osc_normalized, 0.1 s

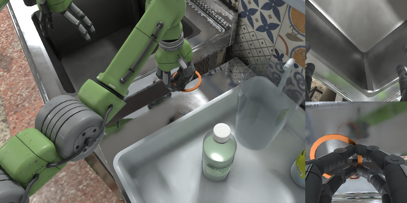R 545 -405 102, 1 -3 -100, -67 74 -3, 0, tips 18 -7 146, 18 5 147, -18 7 146, -18 -7 146. L 634 -42 170, 0 0 -100, 0 -100 0, 126, tips 18 74 147, 18 -74 147, -18 -74 147, -18 74 147. Camera 92 -543 692, 52 26 -81, 27 -95 -13

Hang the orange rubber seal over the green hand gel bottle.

[-0.027, -0.016, 0.097, -0.057, -0.021, -0.084, 1.00, 0.000, 0.000, 0.000, 0.000, 0.000, 0.000, 0.000, 0.000, 0.000, 0.000, 0.000, 0.000, 0.000, 0.000, 0.000, 0.000, 0.000, 0.000, -1.00, 0.000, 0.000, 0.000, 0.000, 0.000, 0.000, 0.000, 0.000, 0.000, 0.000, 0.000, 0.000]
